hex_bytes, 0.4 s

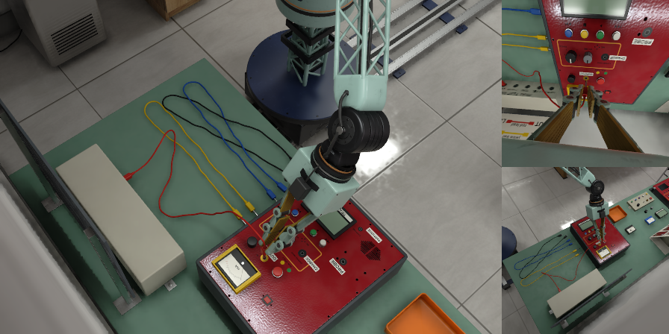R 55 1180 497, -44 85 -29, 56 0 -83, 12. Base. Camera 1356, 1 87 50, 100 -1 0

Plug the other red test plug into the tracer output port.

83F7F282E800800800FFF800800800
